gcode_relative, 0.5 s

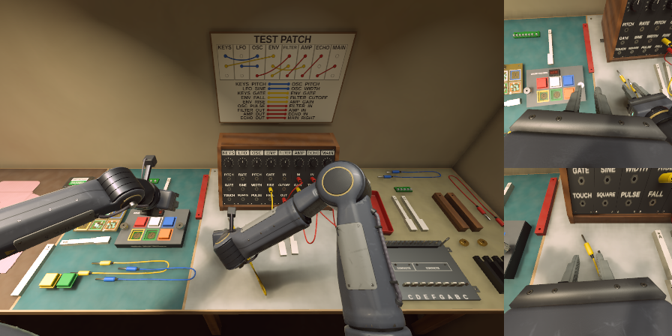R 497 70 50, 70 7 -71, 11 -99 1, 32. L 485 244 217, 52 -9 -85, -18 -98 0, 24. Base. Head 0 42. Camera 57 2 746, 74 0 -67, 0 -100 0

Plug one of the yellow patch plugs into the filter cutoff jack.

T1 G91 G1 X1.0 Y-0.6 Z-1.7
T2 G91 G1 X-0.5 Y-0.3 Z0.5
